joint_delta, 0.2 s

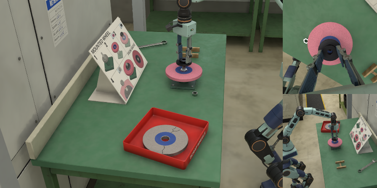R joints 17 33 -5 80 3 67 -52, 555 -200 150, 0 0 -100, 49 -87 0, 43. Torso joints 298. Base. Camera 981 1288 935, -12 -83 -54, -98 17 -5

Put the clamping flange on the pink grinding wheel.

R501509501519501472499490
